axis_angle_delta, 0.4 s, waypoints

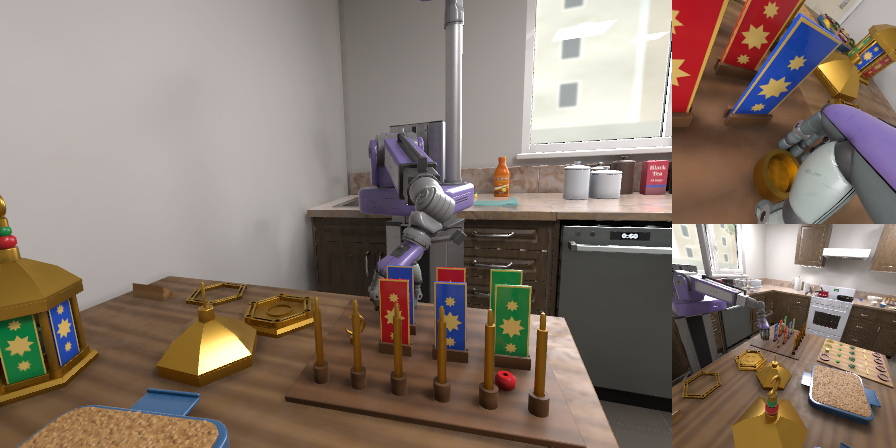R 558 287 881, 0 0 -100, 91 -42 0, 59, tips 15 11 122, 21 84 123, 4 85 123, -12 85 119, -28 86 105. Base. Camera 1190 643 1200, -76 -62 -19, -62 78 -6

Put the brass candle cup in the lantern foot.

position: 0.0 0.0 0.0; gripper: 5.0; thumb: 0.0 0.4 0.0; index: 0.0 -0.4 0.0; middle: 0.0 -0.5 0.0; ring: 0.0 -0.5 0.0; little: 0.0 -0.5 0.1
